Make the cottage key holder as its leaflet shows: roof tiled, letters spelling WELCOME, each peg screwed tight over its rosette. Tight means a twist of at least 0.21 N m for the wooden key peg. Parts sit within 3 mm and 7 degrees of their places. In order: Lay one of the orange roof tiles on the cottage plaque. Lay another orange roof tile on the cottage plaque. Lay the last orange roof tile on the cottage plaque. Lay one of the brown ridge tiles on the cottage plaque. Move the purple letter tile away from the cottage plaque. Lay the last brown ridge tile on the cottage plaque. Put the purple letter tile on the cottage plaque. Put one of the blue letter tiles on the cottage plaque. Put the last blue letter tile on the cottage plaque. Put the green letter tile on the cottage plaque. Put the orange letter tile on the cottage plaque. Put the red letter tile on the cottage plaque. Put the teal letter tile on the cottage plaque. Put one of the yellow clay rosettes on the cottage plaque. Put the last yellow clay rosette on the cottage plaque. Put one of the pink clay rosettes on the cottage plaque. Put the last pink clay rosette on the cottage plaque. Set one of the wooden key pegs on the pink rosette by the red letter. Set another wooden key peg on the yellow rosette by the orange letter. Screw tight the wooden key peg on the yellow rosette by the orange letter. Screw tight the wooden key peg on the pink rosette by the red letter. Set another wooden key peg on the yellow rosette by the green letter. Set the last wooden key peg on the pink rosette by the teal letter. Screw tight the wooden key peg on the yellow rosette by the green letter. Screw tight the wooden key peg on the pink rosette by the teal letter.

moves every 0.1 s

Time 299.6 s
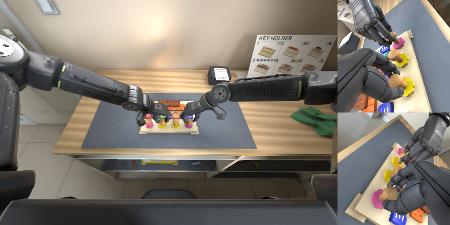C554 R528625330501600500400501508021t513523604i520556606m505556605r492533552l483533546e604544296 L495624330499600499404499471021t512476604i520444605m505442605r492467552l483467547e418534306 E500554

R499499499501525500500r500500498l500500498e504494496 L500498500501525499500
R499499498501525500500e504499496 L500499499500526499500t500489497i499507498m500506498r500500498l500500498
R499499498500525500500t502513496r500500498l500501498e509509493 L500499499500527499500t499490498i499506499m500505499r500500498
R499499498500530500500 L500499499500531499500t498489497i499506498l500499498
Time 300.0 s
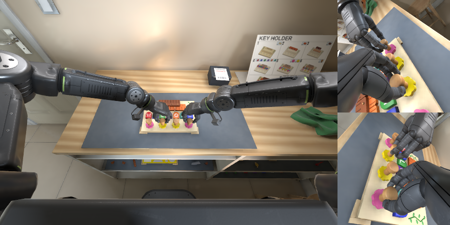C554 R528624330501600500406501535021t512523604i520556606m505556605r492533550l482533544e607543294 L496624331500600500400500498021t514477604i520444606m505443605r492467549l482467545e414544305 E500554

R500499498500536500500 L500499498500536500500t499488497i499507498m500506498r500499499
R499499499501545500500r500501499l500501499e507520495 L500499499500545500500r500499499e517527508
R500499499501554500500 L500499499500553500500t499487496l500499499
R499499500501561501500e492538505 L500499499500560499500r500499499e541514517
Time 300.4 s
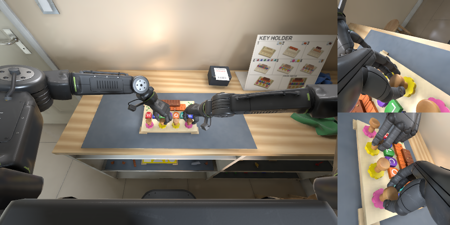C554 R528624330501600499431502573020t512523604i520556606m504557605r492534548l482535543e609550292 L495624331499600500410499543021t513477604i520444605m505443605r492466548l482466543e417553307 E500554

R500499500502564501500e481536514 L500499499500563499500e551507518
R500498500502551501500r499501499 L501499499500550499500
R500498499502531500500 L501499498500530500500
Lr499499499
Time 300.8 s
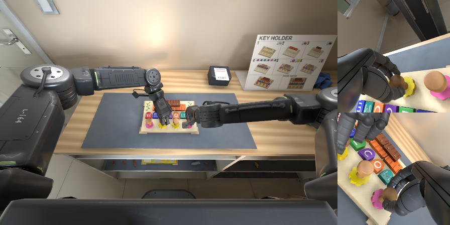C554 R528624330499600500484500599021t513522604i520556606m505555605r491535547l482535543e604559295 L495624331501600500448501585021t513477604i520444605m505444605r492465547l482465543e430555311 E500554

hold
Rt502512497i499493498m501496498r500501499
Rt501510498i499494499m501497499
hold
Ri499494498
R500498499
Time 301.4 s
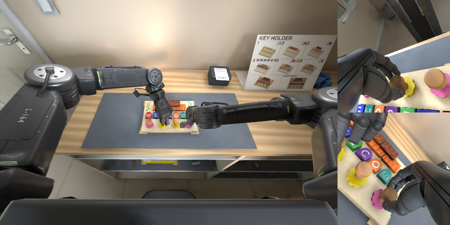C554 R528624330500600500487500599021t512522605i520556606m505556605r491536547l482535543e604560296 L496624330500600500451500587021t513478604i520445605m505444605r491464547l482465543e431555311 E500554

Lt498487496r500499500
hold
hold
R500498499500495500500t501506499i499497499m500498499 L501499499500495501500t499492498i499503499m501503499
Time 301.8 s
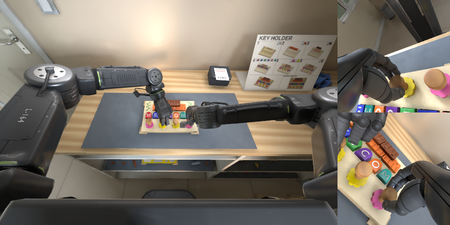C554 R528624330500600500487500599021t512522605i520556605m505556605r491536547l482535543e604560296 L496624330500600500451500587021t512478604i520445605m505444605r491464547l482465543e431555311 E500554

R500498499499487500500t500501500i500499500m500499500 L501499499501487501500t500498500i500501500m500501500e494496499
R500498498499468500500t500499500i500501500m500501500 L501499499501468501500t501501500i500499500m500499500
R500499498499450500500t500499500i500502500m500502500e519478485 L500499499501450501500t501501500i500498500m499498500e463488488
R500500497499439500500t500498500i500502500m500503500 L500499499501439500500t501501500i500497500m500497500
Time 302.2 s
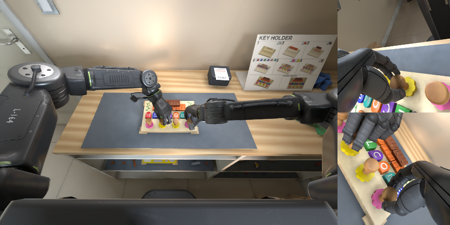C554 R528624330501600499460501592024t513520605i520558606m505557606r491536547l482535543e607556293 L496624331499600501429499570024t512480605i520444605m505443605r491464547l482465543e425553310 E500554

R500499498500438501500t500497500i500502500m500503500e509477493 L499499498500438499500t500502500e465477486
R500498499500446502500i500502500 L499499498500446498500i500498500
R500497501501455502500 L499499498501454499500r500501500
R500497502501461502500 L500499499501460499500i500499500m500499500r500502503l501502502
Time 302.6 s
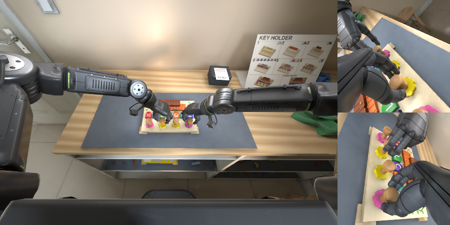C554 R528624330501600499411501545030t512518605i520560606m505561606r491536547l482535543e610548292 L496624331499600500400499508029t512482605i520441605m505441605r491464547l482465543e416545306 E500554

R500498501501465501500r500499501l500500501 L500499499501464500500i500499500r500501504l500501504e515455501
R499499500500470501500r500498503l501498502 L500499499501469499500r500502504e529449503
R499499499500474501500t500501500r500499505l500498504 L502499495499476499500r500501505l500500502e527462503
R500499499500475501500l500499503 L502499494498477499500l500500503e488512497
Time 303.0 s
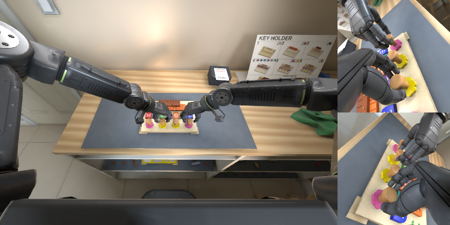C554 R528624330501600500401501513030t512518605i520560606m505561606r492534551l482533546e607548293 L496624331499600500403499475030t512482605i520440605m505440605r492467553l482467547e423530307 E500554

R500499499500468501500r500500502 L500499496499469500500t500499500r500499503e461551491
R498499499500458500500r500500502l500500501 L497499501501456500500r500500502
R497499499500445500500l500500501 L495498505503443500500l501500501
R498499498500436500500r500500502e462514527 L498497505504434499500e497553499
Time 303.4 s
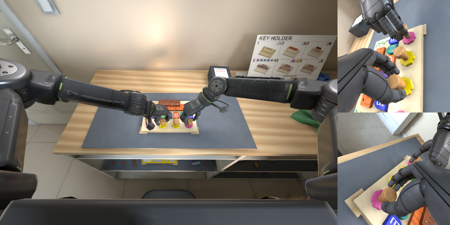C554 R528624331501600500406501465029t513519605i520561606m505561606r492534553l481533547e604554296 L496625330498600498425497434029t512481605i520440605m505439605r492466555l482467549e412547304 E500554

R500500498499430501500r500500502l501500501e450503532 L500497503503428499500m501501500e520536510
R500499499499435501500l501500501e448491532 L501497501503434499500m501502500l500500501e535518516
R500499500499456500500r500500502l500500501 L500498500503455500500m500501500
R500498499500477499500l500500501 L500499499
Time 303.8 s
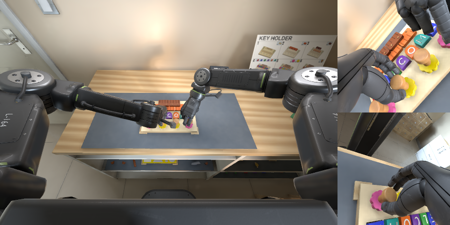C554 R528624330499600499446499416029t513519605i520561606m505561606r492534555l482533549e590554305 L496624331500600500482500402029t512481605i520440605m505440605r492467556l482467550e418556307 E500554

R500499499l500500501
hold
hold
L500500499500500500500
hold
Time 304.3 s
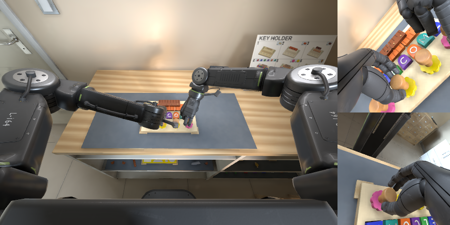C554 R528624330500600500450500414029t513519605i520561606m505561606r492534556l482533549e588553307 L496624331499600501485500401029t512481605i520440605m505440605r492467556l482467550e420556308 E500554

hold
R500500499
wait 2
R500500499500503500500t500506500i500494500m500495500 L499499499499503500500t500495500i500504500m500505500
R500500499501509500500m500494500 L499499499499509500500i500505500
R501500499501527500500t500506500i500494500m500494500e520497490 L499499499499527500500t500495500i500505500m500505500
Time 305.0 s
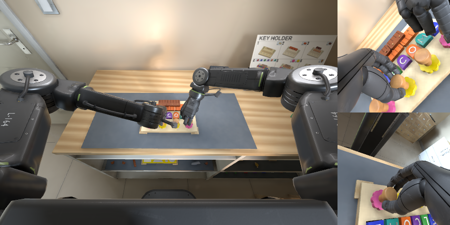C554 R528624330500600500445500417023t512521605i520557606m505557606r492534556l482533549e588553306 L496624330499600500480500402023t513479605i520443605m505443606r492467556l482467550e420555308 E500554

R501500499501546500500t500502499i500498499m500499499 L500500499499545500500t500499500i500501500m500501500e475482489
R501500499500560501500t501507498i499496499m500497498r500500499 L499500498499560499500t500494498i499502499m500503498r500500499
R501500499500565501500t502512496i499494498m500494497r500500497l501500498e539487475 L499500498499565499500t501489497i499505499m500505498r500500498l500500498e486461492
R500499499500560502500t503515496i498492498m500492497 L499499498499561498500t501486496i499508498m500508497r500500497
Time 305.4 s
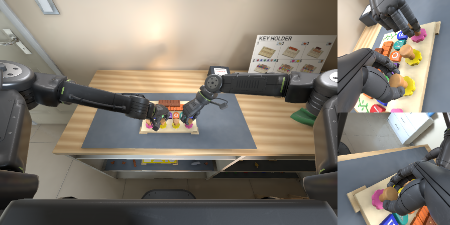C554 R528625331501600500410501457021t512523604i520556605m506557605r492534555l482533549e599551300 L496625330498600499432498426022t513476604i520442605m505442605r492467555l482467550e412548304 E500554

R500499499500553501500 L499499498500553498500t501489497m500509497l501500498e517452504
R500499499500542502500r500500498l500500498 L500498500500541498500r500500498l501499498e522463506
R500499499500532501500m499493498r500500498e506483494 L500498501501531498500r500500498e510486503
R500499499500527501500r500500498l500500498e503487496 L500498501501526499500r500500498l500500498
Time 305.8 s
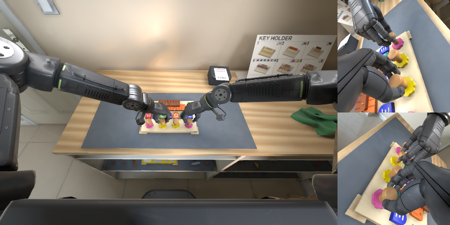C554 R528624331500600500401500512021t513523604i520556606m505556605r492534552l482533546e604543296 L495624331499600499404499474021t513476604i520444605m505443605r492466552l482466547e417536306 E500554

R500499499500526500500e502489497 L500498499501525499500r500500498l500500498
R500499499500525500500t501511497i499492498m500494498r500500498l500501498e501491498 L500498499500526499500t499490497i499506498m500507497r500500498
R499499498500525500500t500510497r500500498e505501496 L500499498500526499500t499491498m501506498r500500498l500500498
R499500498500529500500t500512497r500500498l500501498e510518493 L500498498500530499500i499505499r500499498
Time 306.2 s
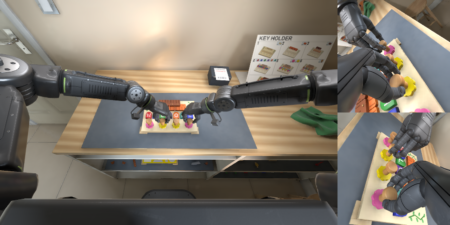C554 R528624330500600500408500539021t513523604i520556606m505556605r492534549l482534544e606540294 L496624331500600500400500502021t514477604i521444605m505443605r492467549l482466544e414545305 E500554

R499500498500535500500t500511497r500501498 L500498498500536500500t499490497l500499498
R500500499500545500500t501510497i499494498m500495498l500501499 L500498498500545500500t499488497i499506499m500507498
R500500500501554500500t503511497i499493498m500494498 L500499498500553499500m500508497r500499499
R501500500502561500500t504512497m500493498r500501499e493537505 L500499499499560499500e541516516
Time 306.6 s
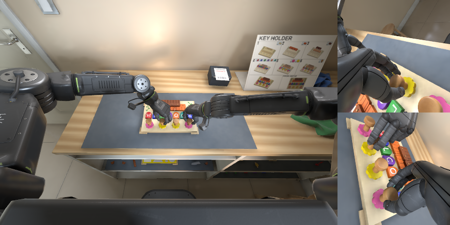C554 R528624330501600499437502578021t511523604i521556605m505557605r492535548l482535543e609551291 L495624331500600500413500550021t512477604i520444605m505443606r492465548l482465543e417554306 E500554

R501499500502565500500t504513497i498492498m500492498e479527516 L500499499499563499500t501487496r500499499e550506519
R500499500502551501500 L501498499499550500500
R500499499t501514497m499493498r500501499 L501498499500530500500
R500499499501513500500m499495498
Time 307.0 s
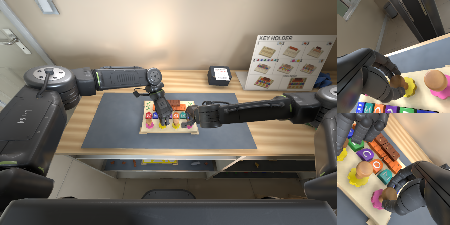C554 R528624330499600500485500599021t513522605i520555605m505555605r492536547l482535543e604558295 L496624330500600499449501586021t513478604i520445605m506444605r492465547l482465543e430556311 E500554

hold
L500499498
hold
R500500499500498499500t501509498i500496499m500497499 L500499498501498501500t500491498i499502499m500504499
R500500499500493499500t500502500i500499500m500499500 L500499499501494501500t500498500i500501500m500501500
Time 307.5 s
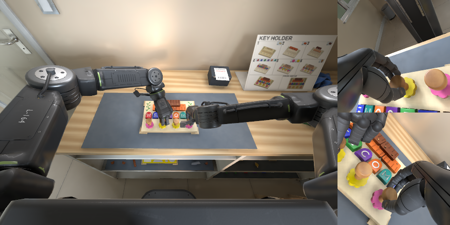C554 R528624330500600500487500599021t513522605i520555605m505555605r492536547l482535543e604559296 L496624330500600499450501587021t513478604i520445605m505445605r492465547l482465543e431556311 E500554

R500500499500483499500t500499500i500501500m500501500 L500499499502484501500t500501500i500499500m500499500e490494498
R501500498500465499500t500499500i499502500m500502500e517484488 L500499499502468501500t500501500i500498500m500498500
R501500498499450500500t500498500i500502500m500502500 L500500499502454500500t500501500i500497500m500497500
R500500498499442500500t500498500i500502500m500503500 L499499499501447499500t500502500i500497500m500497500e462488486
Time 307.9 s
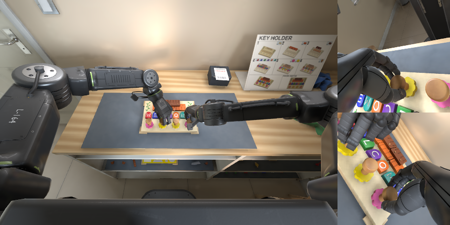C554 R528624330501600500457501590025t513520605i520558606m505558606r492536547l482535543e607555293 L496624331499600501428498569025t513481605i520443605m506442605r492465547l482465543e424554310 E500554

R499499498500444501500t500497500i500502500m500503500 L499499499500448499500
R500498499500450502500m500503500e497468502 L499498499500453499500i500498500r500500501l500500501e481490492
R500498500500458502500i500501499e495480504 L500499499500460499500r500500503l500501503e486478493
R500497502501465502500e496496503 L500499498501467499500r500501503
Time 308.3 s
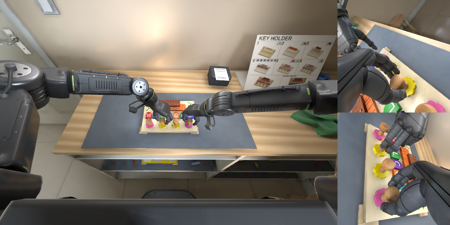C554 R528625330501600499414502551031t513517605i520560605m505562606r492536547l482535543e608545293 L496624331498600500402498522029t513482605i520441605m506440605r492465548l482465544e416549306 E500554

R500497501501469501500i500499500m500499500r500500501l500500501e499508501 L499499499501471499500r500501505l501502504
R500499500500469501500i500499500r500499503l500499503 L499500499501471499500t500499500l500500503
R499499499500469500500t500501499r500497504l500499502 L500500499501470499500e520460503
R499499499500471501500r500498505l501498504 L500499498500473500500r500500502l500500501e525458503
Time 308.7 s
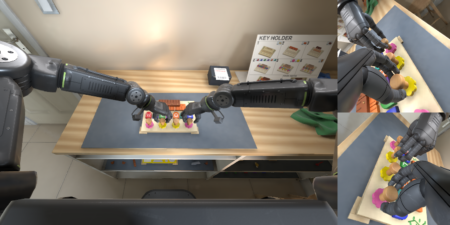C554 R528624331501600500402501519030t513518605i520560605m505561606r492535549l481534545e608548293 L496624331499600501401499488029t513482605i520440605m506440605r492466553l482466548e418537306 E500554

R499499498500473501500 L500499496499476500500r500500502l501501502e511480501
R499499498500469501500r500500503l501499503 L500499495499473500500e484520496
R499499498500462500500 L500499497500465499500r500500501l500500501e467550492
R498499499500452500500r500500502l500500501 L499499501502454499500
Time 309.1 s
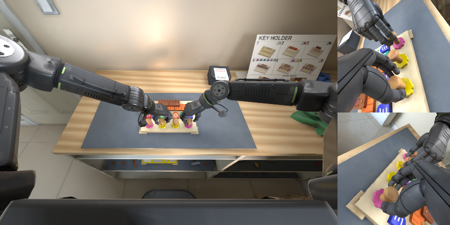C554 R528624330500600500401500484029t513518604i520560605m505561606r492534553l482533548e605553295 L496624329498600499409498459029t513481605i520440605m506440605r492466555l482467550e415537305 E500554

R498499500500444500500l500500501e466510524 L498498504503446499500
R499499499500438500500l500500501e455504530 L499498503503441499500
R500499499499438500500l500500501e449491531 L500498502502441499500
R500499499499454500500r500500501 L500498500502457499500
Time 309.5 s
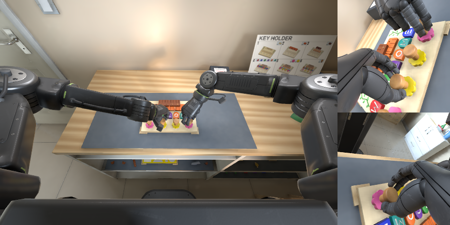C554 R528625330500600500431500428029t513518604i520560605m505561606r492534555l482533549e594555303 L496624331499600500449499414029t513481605i520440605m506440605r492466555l482467550e413553305 E500554

L500498499502475499500
hold
hold
hold
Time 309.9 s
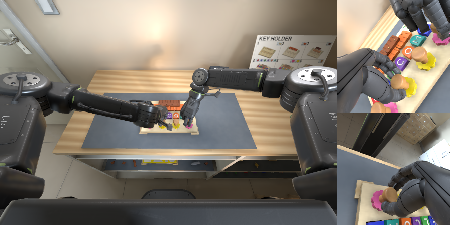C554 R528625330500600499449499414029t513518604i520560605m505561606r492534556l482533550e588554306 L496624331500600501469501405029t513481605i520440605m506440605r492466555l482467550e416557306 E500554

hold
R500500499501503499500t499504500i500496500m501494499 L500500499499503501500t500494500i500505500m500505500
R500500499502508499500e505497498 L500500499498509501500
R500500499502525500500i500496500m500494499 L500500499498527501500t500494500i500505500m500505500e488486495
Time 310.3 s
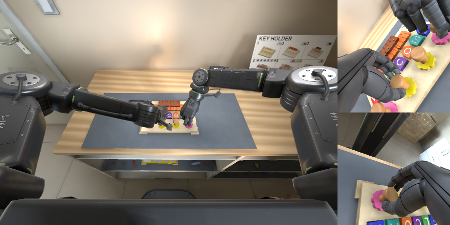C554 R528625330501600500446500416024t512520604i520557605m505557605r492534556l482533550e589553306 L496624331499600500466500406023t513478605i521443606m506443606r492466555l482467550e416556306 E500554

R500499499501543500500t500499500i500496500m499500500 L500500498499546500500t500497499i499501499m500502499
R501499499500555501500t501503500i500499500m500499500 L500500498499558500500t500492498i499504499m500504499r500500499l500500499
R501499499500558501500t502509498i499498499m500496498r500500498l500500499e536489478 L500501497499561499500t500487496i499506498m500506497r500500497l500500498e500455499
R501499500500551501500t502513497i499495499m500493498l501500498 L500500498499553499500t501487496i499508498m500508497l501500498e512455504
